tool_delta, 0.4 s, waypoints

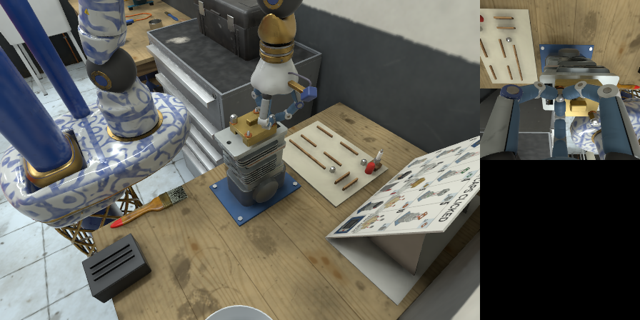R 54 368 456, -1 100 0, -100 -1 -9, 10, tips 0 -13 131, 12 6 131, -11 6 131. Base. Camera 622, -3 73 68, 100 4 0

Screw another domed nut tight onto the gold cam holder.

R501500495500500489503t500498500i501500500m499501500 B500500500
